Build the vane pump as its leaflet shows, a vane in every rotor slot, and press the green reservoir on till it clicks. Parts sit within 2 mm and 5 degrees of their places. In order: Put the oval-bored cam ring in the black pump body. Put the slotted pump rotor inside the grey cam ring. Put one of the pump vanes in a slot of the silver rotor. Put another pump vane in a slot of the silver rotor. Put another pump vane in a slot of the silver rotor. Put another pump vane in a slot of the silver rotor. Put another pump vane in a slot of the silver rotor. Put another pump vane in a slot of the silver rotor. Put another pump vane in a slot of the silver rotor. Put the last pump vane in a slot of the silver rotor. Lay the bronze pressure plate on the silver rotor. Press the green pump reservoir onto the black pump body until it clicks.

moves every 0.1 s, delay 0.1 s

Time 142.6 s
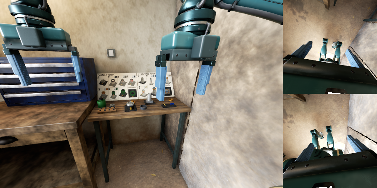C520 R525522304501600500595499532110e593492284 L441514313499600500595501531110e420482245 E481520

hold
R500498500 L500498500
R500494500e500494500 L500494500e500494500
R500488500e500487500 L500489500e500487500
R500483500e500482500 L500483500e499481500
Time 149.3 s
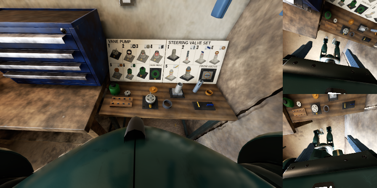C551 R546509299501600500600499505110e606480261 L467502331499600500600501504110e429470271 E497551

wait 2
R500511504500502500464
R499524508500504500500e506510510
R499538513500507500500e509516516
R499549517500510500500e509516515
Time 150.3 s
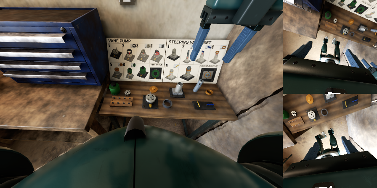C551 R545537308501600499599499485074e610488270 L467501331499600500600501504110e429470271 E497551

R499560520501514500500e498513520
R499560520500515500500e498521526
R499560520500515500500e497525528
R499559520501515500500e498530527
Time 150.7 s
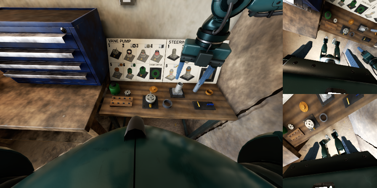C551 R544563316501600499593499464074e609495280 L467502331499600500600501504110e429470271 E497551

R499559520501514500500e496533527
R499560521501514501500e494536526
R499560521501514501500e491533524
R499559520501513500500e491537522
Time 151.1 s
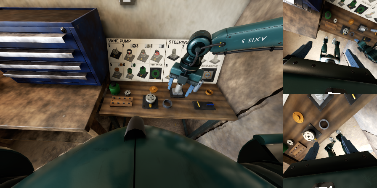C551 R544589324500600499584499446074e607509291 L467502331499600500600501504110e429470271 E497551

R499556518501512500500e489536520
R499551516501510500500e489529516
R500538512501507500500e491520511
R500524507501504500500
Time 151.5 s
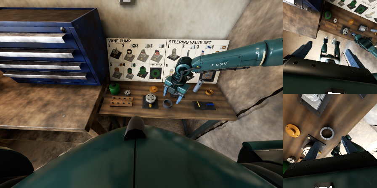C551 R543614331500600499573499432074e602523300 L467502331499600500600501504110e429470271 E497551

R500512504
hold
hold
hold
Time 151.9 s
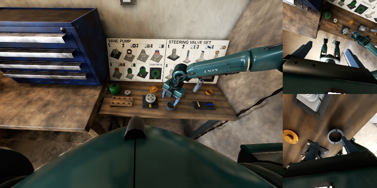C551 R543621333500600500570500429074e600527302 L467502331499600500600501504110e429470271 E497551

hold
R506499493e511505493
R513500486e518508488
R519503481e523507483
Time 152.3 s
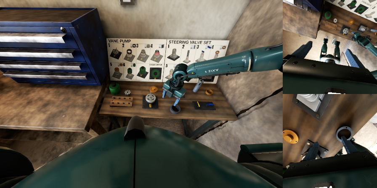C551 R544620332500600500571500429074e602527301 L467502331499600500600501504110e429470271 E497551

R522505480
R517508484
R509509491e510508492
R504507496
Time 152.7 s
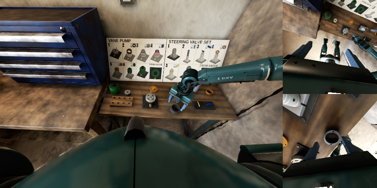C551 R552622324500600501570501429074e610529294 L467501331499600500600501504110e429470271 E497551

R501503499
hold
hold
R500506500500501500500
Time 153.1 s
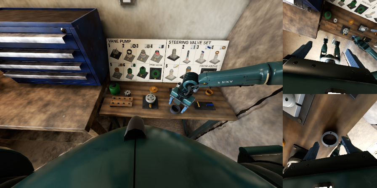C551 R553624323500600500571500429074e612532293 L467502331499600500600501504110e429470271 E497551

R500512500
R500515500
R500513500
R500508500
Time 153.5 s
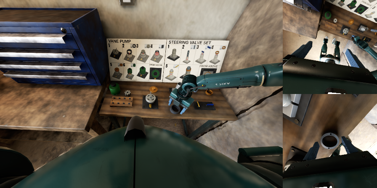C551 R553629323500600500570500428074e611534294 L467502331499600500600501504110e428470271 E497551

R500504500500500500476
hold
hold
hold
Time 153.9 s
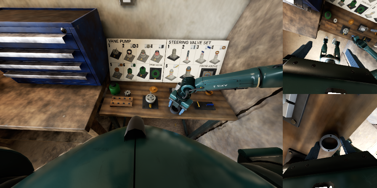C551 R553631323500600500570500428062e610535295 L467502331499600500600501504110e429470271 E497551

hold
hold
R500498501
R498492501500497500500
R494484503500493500500
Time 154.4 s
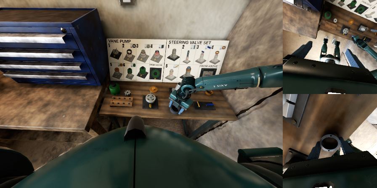C551 R553630323500600500570500429059e610535295 L467502331499600500600501504110e428470271 E497551

R484477506500486500500
R475472509500479500500
R470471512500474500500
R467472513500471500500e475485517
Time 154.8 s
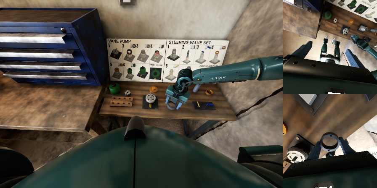C551 R545620326500600500585500448059e607531297 L467502331499600500600501504110e429470271 E497551

R465474513500469500500e473485517
R465475514500469500500
R464477515500470500500
R464480514500471500500
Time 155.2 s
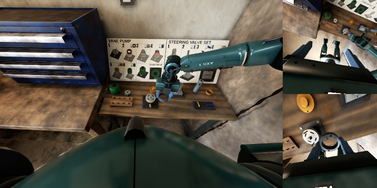C551 R530609332500600500600500491059e596525304 L467502331499600500600501504110e429470271 E497551

R466487513500475500500
R471494511500480500500
R481504508500486500500
R491510504501492500500
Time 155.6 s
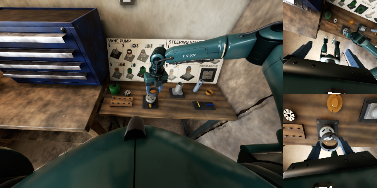C551 R516605337500600499597500526059e584525310 L467502331499600500600501504110e429470271 E497551

R498508501
hold
R500499500500500500500
hold
R500500500
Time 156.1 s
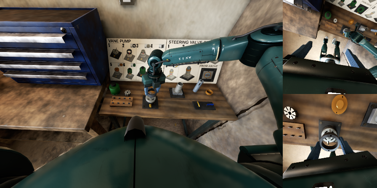C551 R515608338500600500595500530059e581527311 L467502331499600500600501504110e429470271 E497551

R500502500500499500500
R499504500
R498505500
R499505500500499500500
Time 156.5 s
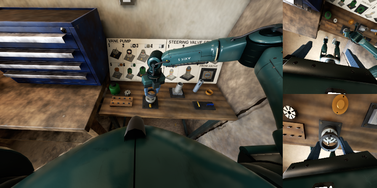C551 R515609338500600500595500531059e581527311 L467502331499600500600501504110e429470271 E497551

R500505500
R500505500
R500505500
R500505500
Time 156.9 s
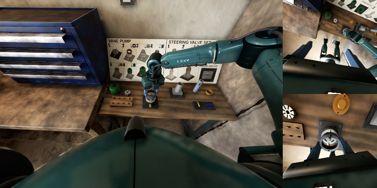C551 R515611338500600500595500532059e580529311 L467502331499600500600501504110e429470271 E497551

R500506500
R500506500
R500505500
R500505500
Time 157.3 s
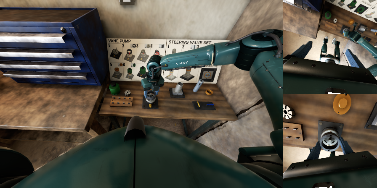C551 R515614338500600500595500532059e580530312 L467502331499600500600501504110e429470271 E497551

R500505500
R500505500e497501501
R500505500e497501501
R500505500e500501500
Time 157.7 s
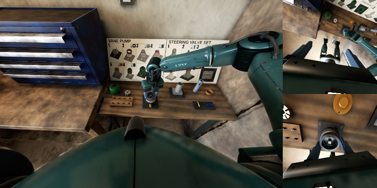C551 R515616338500600500595500532059e579531312 L467502331499600500600501504110e429470271 E497551

R500505500e500501500
hold
hold
R500501500500500500511
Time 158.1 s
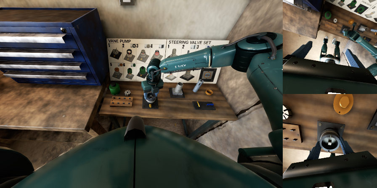C551 R515618338500600500595500532059e579532312 L467502331499600500600501504110e429470271 E497551

hold
hold
hold
L500500500500500500460
R501494500 L501508502500500500460e495503504
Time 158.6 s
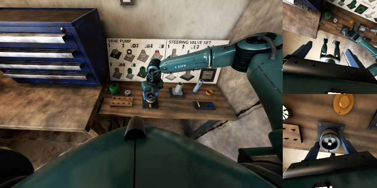C551 R515618338500600500595500532070e579532312 L467502331499600500600501504110e429470271 E497551

R501486500 L502519504500499500460e488509509
R507479499499501500500 L503535507500498500460e483515515
R518475498 L503549510500498500464e484516515
R531470497500501500500 L505558513500497500500e489514515
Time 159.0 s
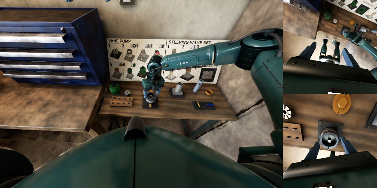C551 R516613338500600499595500531070e581529311 L468510333499600500600501506082e424473274 E497551

R543466495500501500500 L506562513500497500500e490518519
R550463494500502500500 L506563513500497499500e490523522
R553463494 L505564513500497499500e495523522
R554463495499501500500 L504564514500496500500e500521521
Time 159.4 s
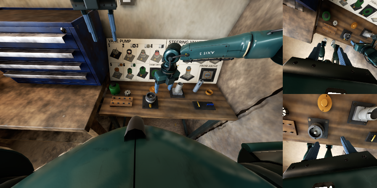C551 R533598336500600500596500529070e597521303 L470536338499600500600501510055e420481282 E497551

R554463494499502500500 L505563513500496500500e499528524
R552465494499502500500 L505564513501496500500
R549468495 L505564513501496500500
R540474496499501500500 L505564513500497500500e505536524
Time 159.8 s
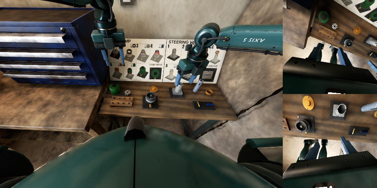C551 R556583334499600500596501527070e614517287 L472564344499600500599501516055e420493293 E497551

R528483498 L505563514500497500500e505539522
R516490499 L504564514500496499500
L504564513501497500500e508544518
L503561512501497500500
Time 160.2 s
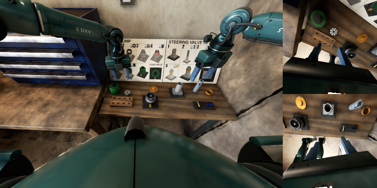C551 R569574333499600499597501526070e621518278 L474592350500600499598500521055e423509302 E497551

L503558511500497500500
L502547509501498500500
L502533506501499500500
L501517504
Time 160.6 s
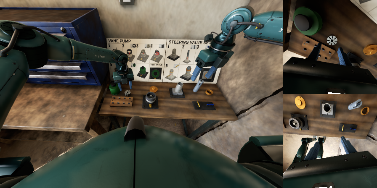C551 R569574333499600499597501526070e621518278 L476616355500600499597500525055e428527308 E497551

R500500500 L501506501
hold
hold
hold
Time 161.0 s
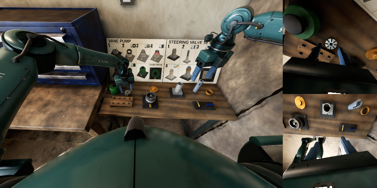C551 R569574333499600499597501526070e621518278 L476621356500600500597500525055e430530309 E497551

hold
L501502502
L502505504500499500500
L502513503
L501518501
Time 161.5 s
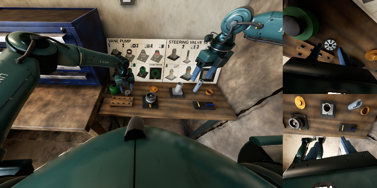C551 R569574333499600499597501526070e621518278 L476622357500600500597500526055e430531309 E497551

L500514500
L500506500500500500477
hold
hold
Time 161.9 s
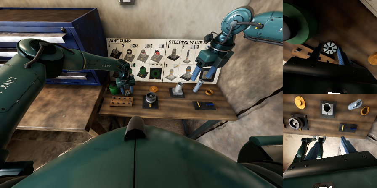C551 R569574333499600499597501526070e621518278 L477627357500600500597500526046e432535309 E497551

hold
L500498500
L502492500500501500500
L507483499500503500500
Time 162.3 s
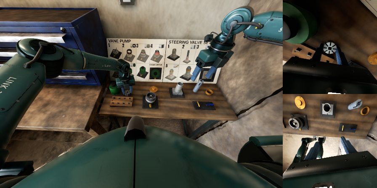C551 R569574333499600499597501526070e621518278 L477626357500600500597500526041e432535309 E497551

L519474495500506500500
L532468490500509500500
L543465487500513500500
L549465485500515500500
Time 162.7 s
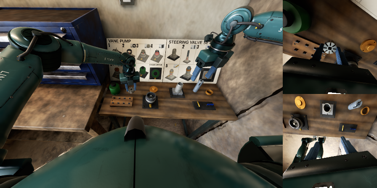C551 R569574333499600499597501526070e621518278 L486615354500600500599500515041e434529309 E497551

L552468483500515500500
L552472483500515500500
L546481486500512499500
L536493489500508499500
